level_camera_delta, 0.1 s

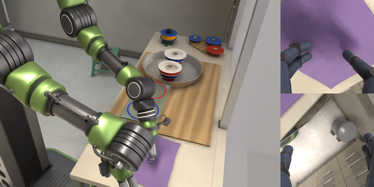R -27 645 405, 8 100 -5, 59 -9 -81, 126, tips 0 -75 146, 12 74 147, -12 74 147. L 46 744 625, 0 100 0, 37 0 -93, 57, tips 0 38 146, 12 -37 147, -12 -37 147. Base. Camera 779, 2 62 79, 100 -4 0

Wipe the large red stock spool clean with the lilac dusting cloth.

R500500500500500500500 L500504500500500500501t500501499i500499500m500499500 B500500500
